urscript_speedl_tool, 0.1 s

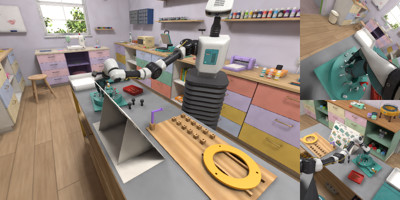R -326 402 886, -6 100 3, -80 -7 60, 4, tips 15 33 124, 16 61 125, 6 43 74, -10 40 66, -21 38 59. Base. Camera 504, 0 46 89, 100 -1 0

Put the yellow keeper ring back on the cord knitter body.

speedl(in_tool([0.000, 0.000, -0.026, 0.00, 0.00, 0.00]), a=5)
rq_move(245)
set_thumb([0.000, 0.000, 0.000])
set_index([0.000, 0.000, 0.000])
set_middle([0.000, 0.000, 0.000])
set_ring([0.000, 0.000, 0.000])
set_little([0.000, 0.000, 0.000])
set_base([0.000, 0.000, 0.00])
